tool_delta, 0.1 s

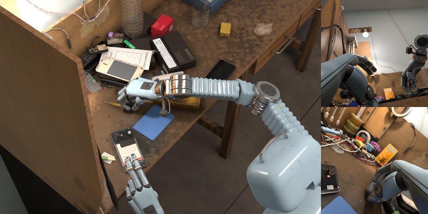R -97 1353 1052, -7 100 2, -91 -7 41, 1, tips 16 78 126, 25 96 127, 6 97 127, -11 91 123, -28 95 107. L -58 1347 780, -21 36 91, 40 88 -26, 108, tips 14 -29 126, 25 -155 128, 6 -155 127, -9 -63 72, -21 -61 62. Camera 2145, 0 79 61, 100 0 0

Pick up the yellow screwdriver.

R501500500500500501499t500501500i499500500m500499500r500500500l500500500 L500500500t500500500r500500500l501500500
